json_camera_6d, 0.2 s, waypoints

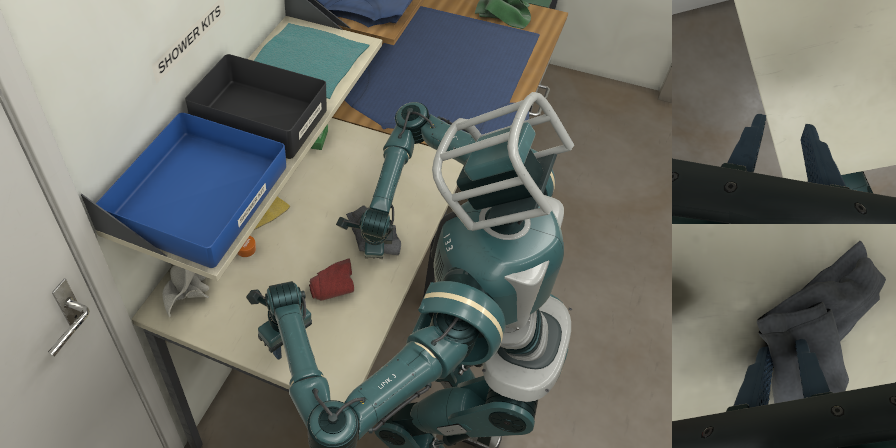R 103 57 1871, 4 28 96, 6 -96 28, 26. L -112 276 1570, -3 61 79, 76 -49 41, 38. Base. Camera 2255, -1 -65 -76
{"right": {"position": [0.103, 0.057, 1.871], "rotation": [-0.997, -0.046, 0.060, 0.061, -0.958, 0.279], "gripper": 0.026}, "left": {"position": [-0.112, 0.276, 1.570], "rotation": [-0.644, -0.620, 0.448, 0.765, -0.495, 0.413], "gripper": 0.038}, "base": [0.000, 0.000, 0.000]}

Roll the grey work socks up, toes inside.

{"right": {"position": [0.103, 0.058, 1.872], "rotation": [-0.997, -0.046, 0.060, 0.061, -0.958, 0.280], "gripper": 0.021}, "left": {"position": [-0.112, 0.276, 1.570], "rotation": [-0.644, -0.620, 0.449, 0.765, -0.495, 0.413], "gripper": 0.038}, "base": [0.000, 0.000, 0.000]}
